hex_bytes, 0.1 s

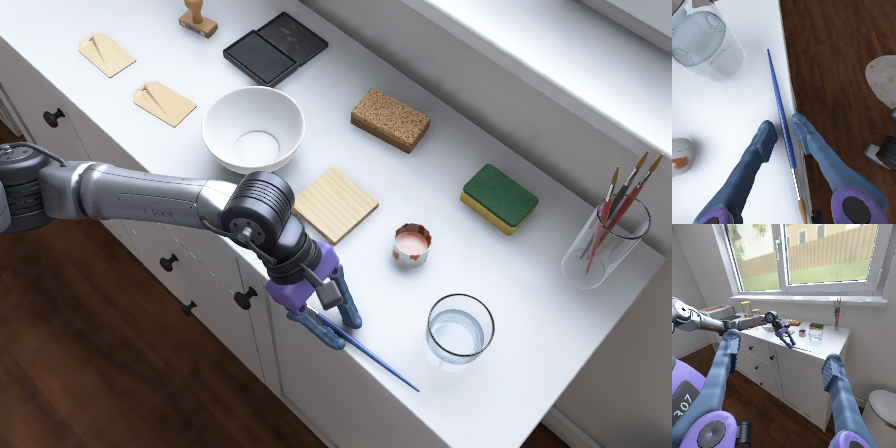R -43 521 -163, 10 7 99, 93 36 -12, 100. L 26 821 317, 47 80 -36, -62 1 -78, 20. Camera 1638, 2 87 50, 100 -2 0

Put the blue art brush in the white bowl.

800800800800800800000800800800800800800F85
